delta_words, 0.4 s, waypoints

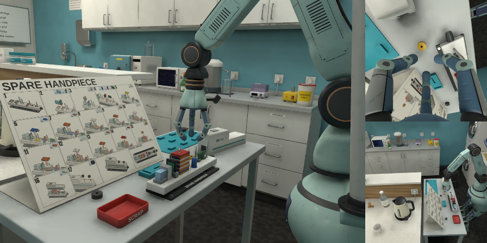R 39 241 889, -1 100 0, 0 0 -100, 37, tips 0 -27 146, 22 13 146, -23 13 147. Base. Camera 327, 1 22 98, 100 -4 0

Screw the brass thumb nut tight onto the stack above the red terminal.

R right 2 down 46 away 18 tipaway 1 ccw 6t500500500i501500500m500500499
